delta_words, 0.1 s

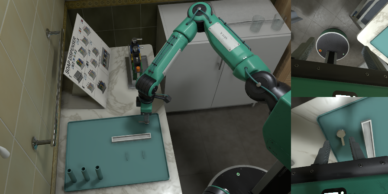R 4 1096 739, 0 100 0, -4 0 -100, 44. L 141 814 174, 0 100 0, -56 0 83, 110. Base. Camera 1175, 0 79 61, 100 0 0

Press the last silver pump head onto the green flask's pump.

R right 1 down 7 near 5 ccw 2 L right 0
